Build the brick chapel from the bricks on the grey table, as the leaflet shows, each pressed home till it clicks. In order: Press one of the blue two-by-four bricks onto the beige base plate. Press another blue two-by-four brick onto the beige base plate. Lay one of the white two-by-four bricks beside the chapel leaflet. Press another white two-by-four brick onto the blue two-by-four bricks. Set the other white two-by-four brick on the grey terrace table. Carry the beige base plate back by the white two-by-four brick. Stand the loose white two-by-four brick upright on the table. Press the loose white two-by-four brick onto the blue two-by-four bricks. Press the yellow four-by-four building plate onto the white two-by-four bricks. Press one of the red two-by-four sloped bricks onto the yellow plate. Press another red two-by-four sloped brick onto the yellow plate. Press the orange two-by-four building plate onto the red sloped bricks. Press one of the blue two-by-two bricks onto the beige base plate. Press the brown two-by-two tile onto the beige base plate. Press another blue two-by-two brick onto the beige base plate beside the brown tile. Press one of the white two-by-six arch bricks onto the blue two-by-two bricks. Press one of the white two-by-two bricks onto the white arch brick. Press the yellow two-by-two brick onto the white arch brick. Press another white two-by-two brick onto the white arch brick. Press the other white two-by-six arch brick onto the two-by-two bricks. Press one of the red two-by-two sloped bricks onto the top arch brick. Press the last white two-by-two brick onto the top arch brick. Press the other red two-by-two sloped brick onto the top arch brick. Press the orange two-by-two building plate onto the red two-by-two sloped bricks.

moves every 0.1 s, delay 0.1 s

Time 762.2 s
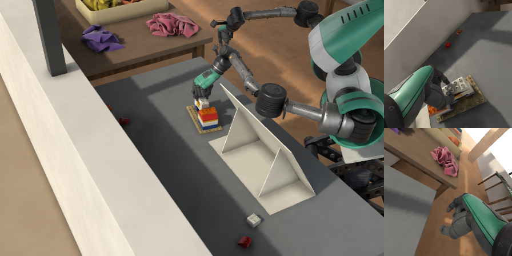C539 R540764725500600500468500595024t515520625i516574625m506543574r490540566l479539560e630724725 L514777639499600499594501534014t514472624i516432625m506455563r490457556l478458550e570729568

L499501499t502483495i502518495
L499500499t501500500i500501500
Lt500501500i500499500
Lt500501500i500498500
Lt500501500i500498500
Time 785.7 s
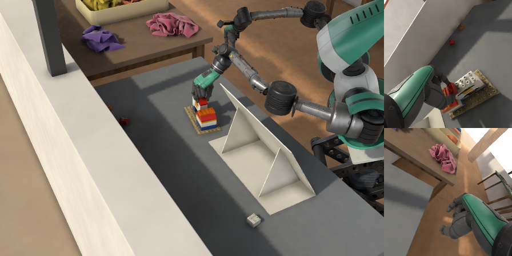C539 R547763724500600500468500595024t515520625i516574625m506543574r490540566l479539560e637724724 L515774631503599488595501531014t516473624i516433625m507455562r490457556l478458551e578728569

hold
L500506500500500500500t501488497i501513497
L500503500t501500500i500500501
L500502500t500501500i500499500
L500501499t500501500i500499500
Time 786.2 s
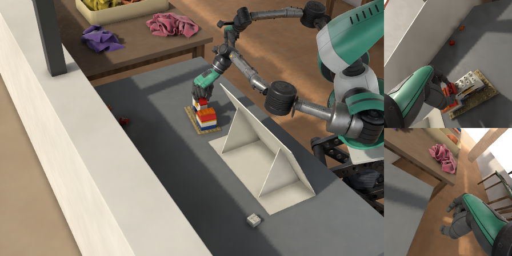C539 R547764724500600500468500595024t515520625i516574625m506543574r490540566l479539560e637724724 L515774631503599488595501531016t516474624i516431626m507455562r490457556l478458551e578728569

Lt500502500i500499500
Lt500502500i500498500
L500500500t500503500i501497500
Lt500503500i500498500m500500501r500500501l500500501
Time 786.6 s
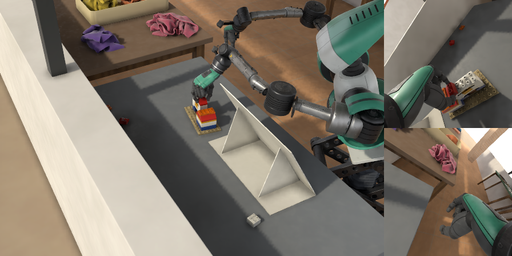C539 R547764724500600500468500595024t515520625i516574625m506543574r490540566l479539560e637724724 L515774631503599488595501531019t516476624i516429625m507455562r490457556l478458551e578728569

L500499500t500503500m500501505r500503503l500502504
L501490499500499500500t499504500i499498500m500501506r500502506l501503504
L501478498500498500500i499497500m500500506r500501504l501501504
L501463495500495500500m500500506r500500503l501500502e505481506
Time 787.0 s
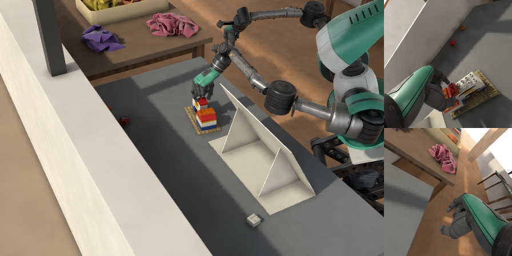C539 R546764724500600500468500595024t515520625i516574625m506543574r490540566l479539560e637724724 L515771631503599488595501532024t515480624i515427625m507456567r490459560l478461554e578727569

L502452491500492500500m500501505r500500502l500500502e507475508
L504442486500491500500m500501504r500500502e509471503
L507439480500492499500r500500502l500500502e508469498
L510438473500495499500r500500502e506467486
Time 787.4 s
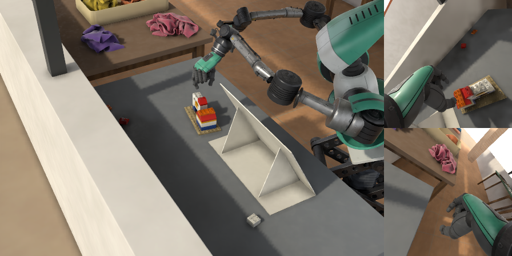C539 R547764724500600500468500595024t515520625i516574625m506543574r490540566l479539560e637724724 L516750627504599488591501542026t515482624i515425625m507456573r490459563l478461557e581718571

L512441467m500500501r500500502l501500502e505466473
L514445461500502500500r500500502e503468460
L516449457500505501500e505468452
L518454452500509500500l500500501e510469443
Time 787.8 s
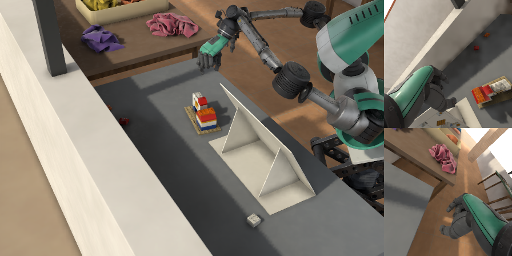C539 R547764724500600500468500595024t515520625i516574625m506543574r490540566l479539560e637724724 L521726613505599489590501543026t515482624i515425625m507456574r490459565l479461559e583704560

L519460448501513500500e515471436
L519466443501517500500e516483429
L519472439501520500500e517495427
L519479436502522500500e518507427
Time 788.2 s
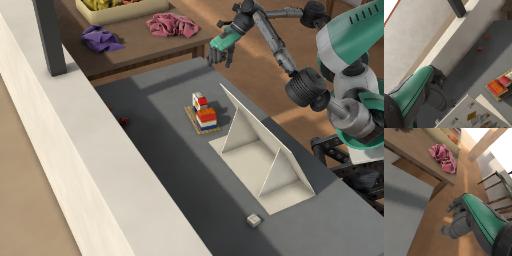C539 R547764724500600500468500595024t515520625i516574625m506543574r490540566l479539560e637724724 L528710591501599489597501524026t515482624i515425625m507456574r490459566l478461559e588693535

L518486435502524500500e521516428
L517492433502526500500e524524432
L516497432502526499500e527531437
L514506431503527499500e529535444
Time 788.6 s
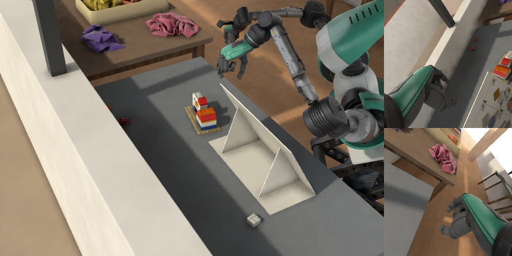C539 R547764724500600500468500595024t515520625i516574625m506543574r490540566l479539560e637724724 L535705565498600493599501489026t515482624i515425625m507456574r490459566l478461559e597699505

L513511432503527499500e532536451
L512518433502527498500e531537460
L512523435502526498500
L510529437502525498500
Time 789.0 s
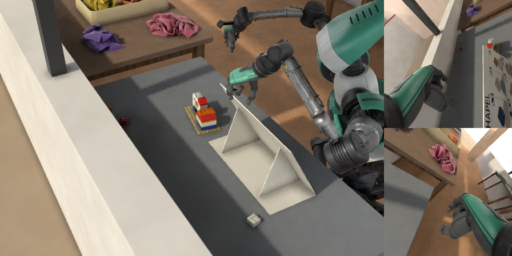C539 R547764724500600500468500595024t515520625i516574625m506543574r490540566l479539560e637724724 L541710538498600498588500453026t515482624i515425625m507456574r490459566l478461559e609713485

L510533440501524498500
L509540444501522498500
L509544447501519498500
L509550452501516498500
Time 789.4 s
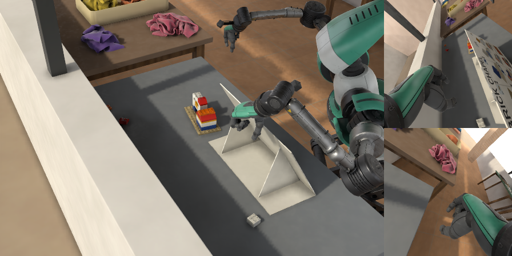C539 R547764724500600500468500595024t515520625i516574625m506543574r490540566l479539560e637724724 L545724514501600501568501427026t515482624i515425625m507456574r490459566l478461559e621726476

L509554458500514498500
L509558465500510499500
L509561471500507499500
L510564479500502499500
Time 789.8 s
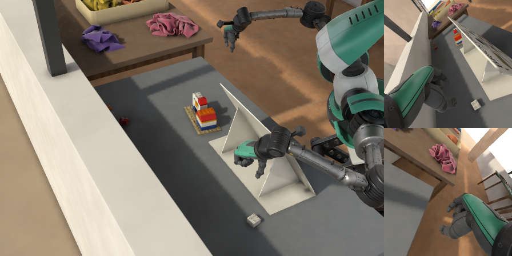C539 R547764724500600500468500595024t515520625i516574625m506543574r490540566l479539560e637724724 L549747497503600502555500416026t515482624i515425625m507456574r490459566l478461559e632733472

L510565485500498499500
L510562493500495500500
L508555499500493500500e523506498
L506544502500493500500e517506499
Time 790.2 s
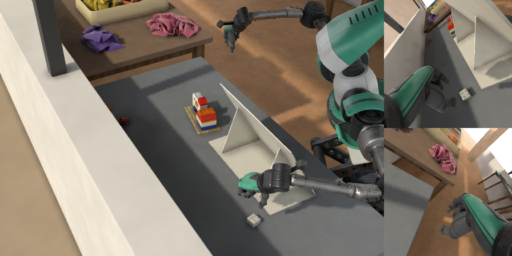C539 R547764724500600500468500595024t515520625i516574625m506543574r490540566l479539560e637724724 L553772492504600503557500418026t515482624i515425625m507456574r490459566l478461559e644736470

L504533503500495500500
L502521502500497500500
L501514501
L500506501
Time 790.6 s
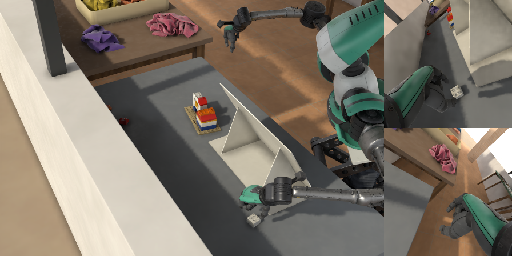C539 R547764724500600500468500595024t515520625i516574625m506543574r490540566l479539560e637724724 L554784493504600503563500422026t515482624i515425625m507456574r490459566l478461559e649737470

hold
hold
hold
L500510500
L500519501
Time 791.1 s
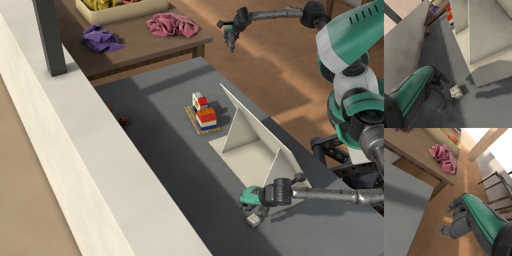C539 R547764724500600500468500595024t515520625i516574625m506543574r490540566l479539560e637724724 L554785493504600503563500422026t515482624i515425625m507456574r490459566l478461559e649737470

L500522501
L500517501t500498500i500503500
L500512500t500495500i500505500
L500507500i500505500
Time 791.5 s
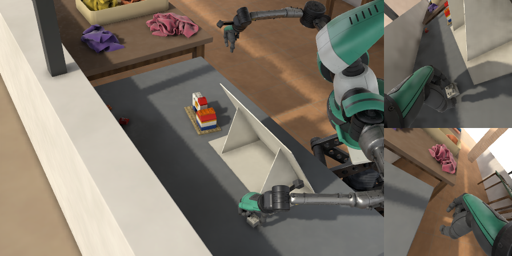C539 R547764724500600500468500595024t515520625i516574625m506543574r490540566l479539560e637724724 L554793494504600503563500422025t515481624i515426625m507456574r490459566l478461559e648738470

Lt500496500i500505500
Lt500497500i500505500
L500501500t500497500i500505500
Lt500497500i500506500
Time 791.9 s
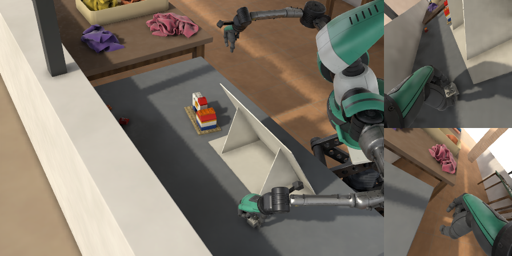C539 R547764724500600500468500595024t515520625i516574625m506543574r490540566l479539560e637724724 L554794494504600503563500422017t515477624i515431626m507456574r490459566l478461559e648738470

Lt500496499i500505498
Lt501487497i502513496m500500497r500500498l501500498
Lt502479494i504520493r500500497
Lt502477493i504521493m500500497l501500497
L500499500i503521493m500500497r500500497
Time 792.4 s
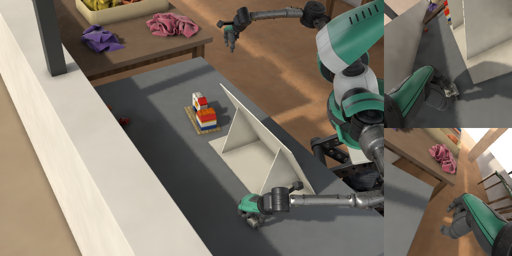C539 R547764724500600500468500595024t515520625i516574625m506543574r490540566l479539560e637724724 L554794494504600503563500422015t515475624i516434625m507456572r490459564l479461558e648738470

L499491499500502500500m500500497r500500497l501500498
L497481498500504500500i502522493m500500497l500500498
L493467498500509501500m500500497r500500497l500500498
L489456498500512501500
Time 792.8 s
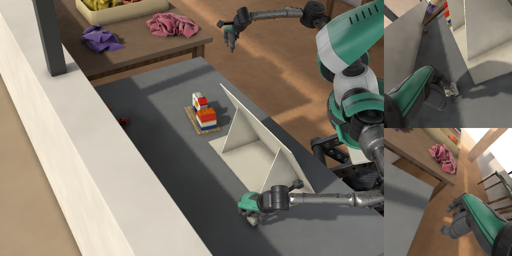C539 R547764724500600500468500595024t515520625i516574625m506543574r490540566l479539560e637724724 L554790493504600503560500420014t515474624i515434625m507456569r490459561l479461555e647737470

L485445500500514500500m500500497r500499497l500499498
L484439504500513500500
L485436511500509500500m500500497r500499498l500499498
L486437517500505500500
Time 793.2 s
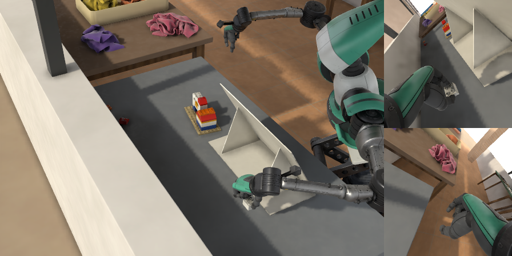C539 R547764724500600500468500595024t515520625i516574625m506543574r490540566l479539560e637724724 L548769493504600502545501411014t515474624i515434625m507456565r490459558l478460553e636736471

L487438523500501500500m500499498r500499498l500499499e469486508
L488440527500497500500e472483509
L490441532500493500500e474481510
Re500499499 L491445536500489499500e477481512
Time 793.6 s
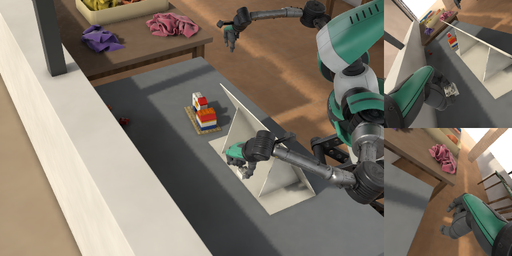C539 R546763724500600500468500595024t515520625i516574625m506543574r490540566l479539560e637723724 L542743502503600502543501410015t515474624i515434625m507455563r490458556l478459551e624730474

L491447541500486500500e478478513
L492450544500484500500
L493452549501481500500
L493456551501479500500
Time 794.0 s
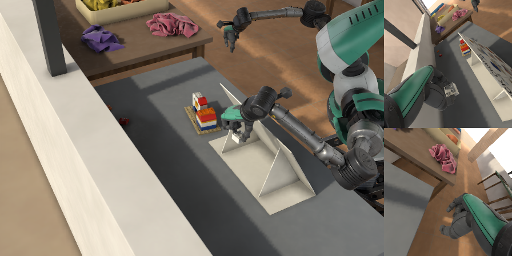C539 R546764724500600500468500595024t515520625i516574625m506543574r490540566l479539560e637723724 L538721518503600502559500419015t515474624i515434625m507455563r490458556l478459551e614722479

L493461554501477500500
L492464557500476500500e482470525
Re500503500 L492469560500475500500e482467530
L491472562501474500500e483466535
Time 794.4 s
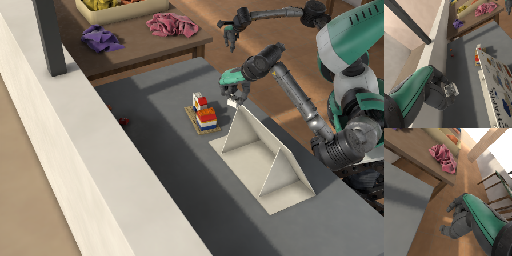C539 R547764724500600500468500595024t515520625i516574625m506543574r490540566l479539560e637723724 L535704540503600504581500441015t515474624i515434625m507455563r490458556l478459551e606711488

L490480564501473500500e482468541
L489484565501473500500e483468547
L488493566500474500500e484471552
L487500567500475500500e485475558
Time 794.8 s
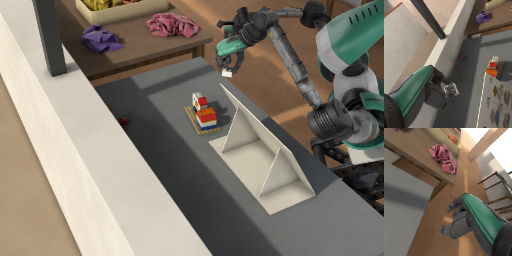C539 R547764724500600500468500595024t515520625i516574625m506543574r490540566l479539560e637724724 L531695566501600504597500475015t515474624i515434625m507455563r490458556l478459551e598697505

L486509566500477501500e486482560
L484518564500479501500e487490561
L483526560500481500500e489497560
L483534556501484500500
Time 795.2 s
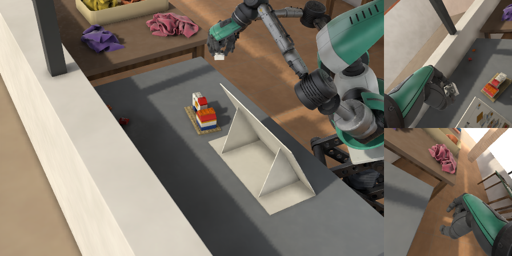C539 R547764724500600500468500595024t515520625i516574625m506543574r490540566l479539560e637724724 L525697592499600504600500508015t515474624i515434625m507455563r490458556l478459551e592689530

L484542551501488500500
L484547547500491501500
L485552543500493501500
L487555539500495501500
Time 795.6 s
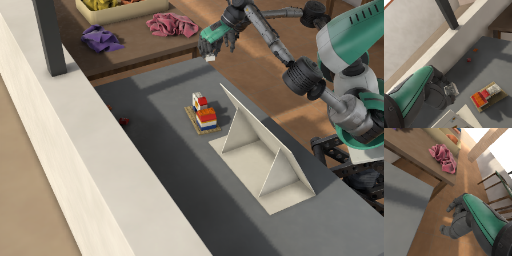C539 R547764724500600500468500595024t515520625i516574625m506543574r490540566l479539560e637724724 L518713614499600504596500527015t515474624i515434625m507455563r490458556l478459551e588694551

L489558534500497500500
L490560531500498500500e488537524
L492562528e488538521
L494563526e491538518
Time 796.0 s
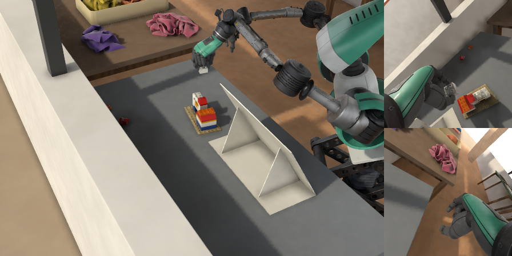C539 R547764724500600500468500595024t515520625i516574625m506543574r490540566l479539560e637724724 L513736629499600503595500532015t515474624i515434625m507455563r490458556l478459551e583706564

L496556521e494533514
L498548516e496527512
L499535510e499517505
L501526506
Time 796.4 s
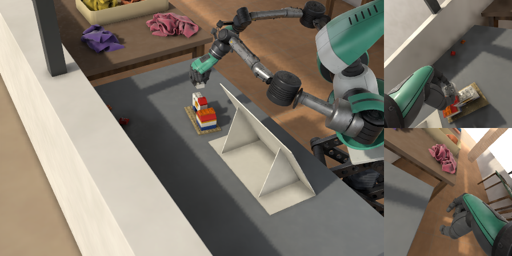C539 R546764724500600500468500595024t515520625i516574625m506543574r490540566l479539560e637724724 L511759638498600503595500532015t515474624i515434625m507455563r490458556l478459551e580719571

L501516503
L500509501
hold
hold
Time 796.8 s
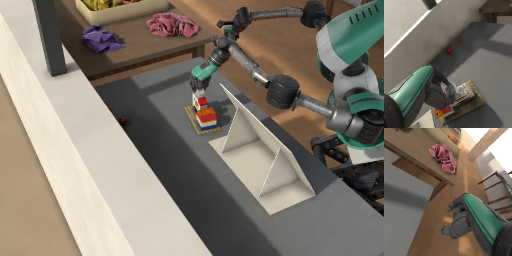C539 R547764724500600500468500595024t515520625i516574625m506543574r490540566l479539560e637724724 L511767640498600503595501532015t515474624i515434625m507455563r490458556l478459551e580723572

hold
hold
hold
L502502498
L503503497
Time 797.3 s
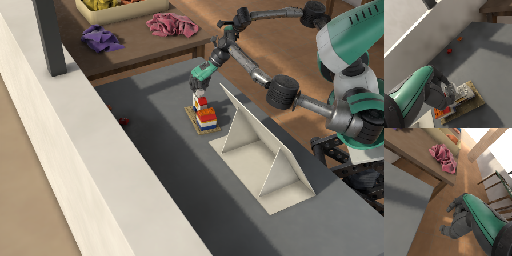C539 R547764724500600500468500595024t515520625i516574625m506543574r490540566l479539560e637724724 L511767639498600503595501532015t515474624i515434625m507455563r490458556l478459551e580723571

L502507497
L501509498
L500510498
L501508498
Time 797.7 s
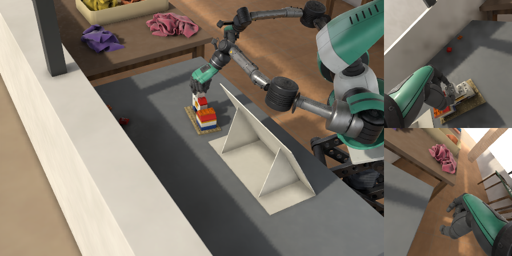C539 R547764724500600500468500595024t515520625i516574625m506543574r490540566l479539560e637724724 L512769638498600503595501532015t515474624i515434625m507455563r490458556l478459551e579724569

L501505499
hold
L500501500
hold
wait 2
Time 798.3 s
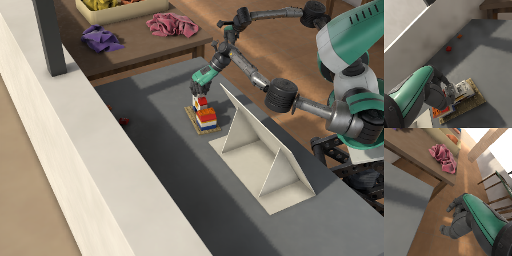C539 R547764724500600500468500595024t515520625i516574625m506543574r490540566l479539560e637724724 L512771638498600503595501532015t515474624i515434625m507455563r490458556l478459551e579725569

L501501500500501500500
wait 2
L500502500
hold
L500503500
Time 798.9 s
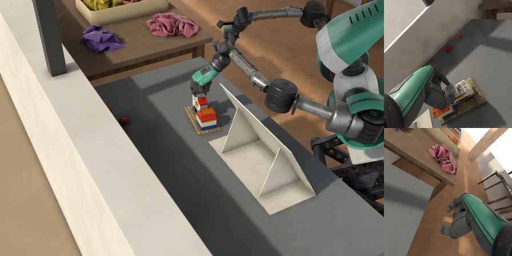C539 R547764724500600500468500595024t515520625i516574625m506543574r490540566l479539560e637724724 L512771638498600503595501531015t515474624i515434625m507455563r490458556l478459551e578725568

L500502499
L501501498
L501500500
hold
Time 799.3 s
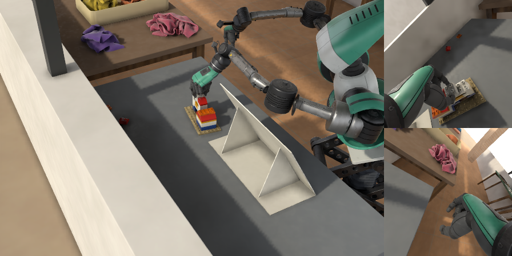C539 R547764724500600500468500595024t515520625i516574625m506543574r490540566l479539560e637724724 L512772638498600503595501531015t515474624i515434625m507455563r490458556l478459551e578725568

L500501501
L499501500
hold
hold
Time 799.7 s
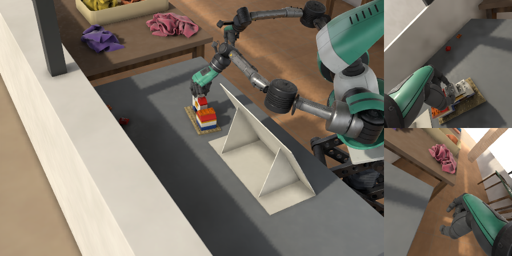C539 R547764724500600500468500595024t515520625i516574625m506543574r490540566l479539560e637724724 L512772638498600503595501531015t515474624i515434625m507455563r490458556l478459551e578725568

L501501500
hold
hold
hold
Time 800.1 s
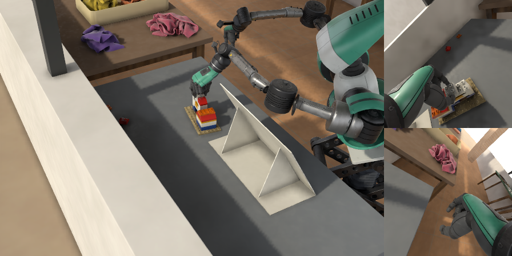C539 R547764724500600500468500595024t515520625i516574625m506543574r490540566l479539560e637724724 L512772638498600503595501531015t515474624i515434625m507455563r490458556l478459551e578725568

hold
hold
L501501499
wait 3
L500504500t501477493i504524491r499499500l500500499
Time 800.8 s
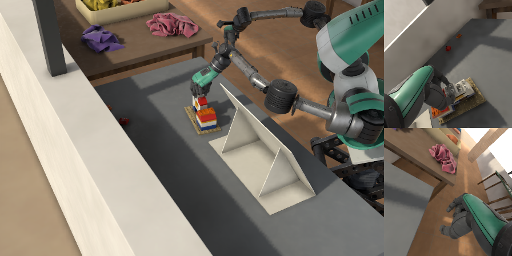C539 R547764724500600500468500595024t515520625i516574625m506543574r490540566l479539560e637724724 L512772638498600503595501531015t515474624i515434625m507455563r490458556l478459551e578725568

L500508500e498509501
L500510500e498512500
L500513499e497512500
Le498508499
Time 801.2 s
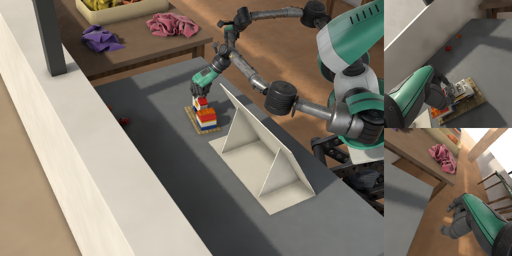C539 R547763724500600500468500595024t515520625i516574625m506543574r490540566l479539560e637724724 L512773638498600504595501531015t515474624i515434625m507455563r490457556l478459551e578727568

L500510500499500499500
hold
hold
L500506500t501482495i503518494
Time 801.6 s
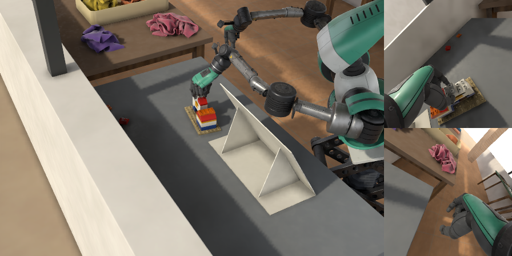C539 R547764724500600500468500595024t515520625i516574625m506543574r490540566l479539560e637724724 L512774638498600503595501531015t515474624i515434625m507455563r489457556l478459551e578729568

L500503500t500494499i501506499
L500501500t500501500i500499500
Lt500501500i500499500
L501501499t500501500i500498500
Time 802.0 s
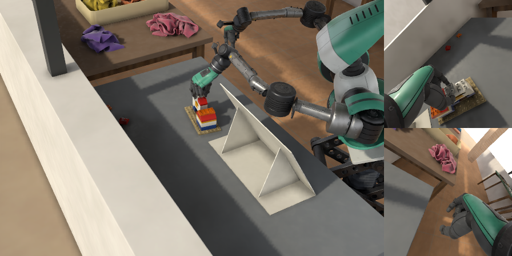C539 R547764724500600500468500595024t515520625i516574625m506543574r490540566l479539560e637724724 L512773638498600503595501531016t515476624i515433625m507455563r489457556l478459551e578728568

Lt500502500i500498500
Lt500504500i500495500m500500502r500501501l500501501
Lt500504500m500501506r500500503l501503503
Lt500502500r500502506l500501504
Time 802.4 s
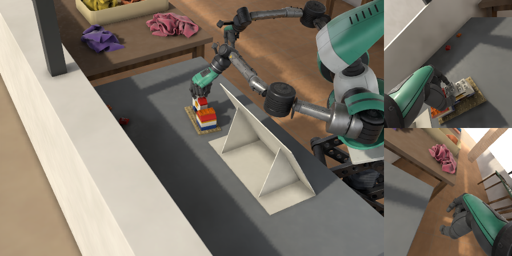C539 R547764724500600500468500595024t515520625i516574625m506543574r490540566l479539560e637724724 L512774638499600503595501531020t515478624i515430625m507455563r490457556l478459551e578728568

L500498500m499500506r500501504l501501503
L500490500m499500506r501503504l501500505
L500479500r501502504
L501465500m500500502l501500504
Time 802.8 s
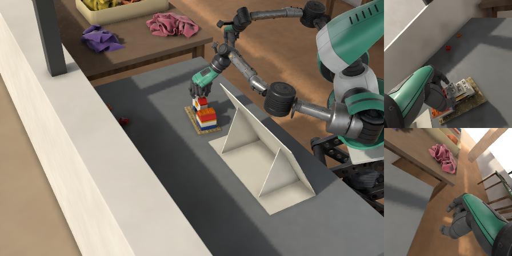C539 R547764724500600500468500595024t515520625i516574625m506543574r490540566l479539560e637724724 L512772638499600503595500531024t515480624i515427625m506456571r490459561l478461555e578728568

L501453500m500500502r500500502
L501442499r499499501
L502436497500500501500r499499501l500500501e513468511
L505434492500501501500
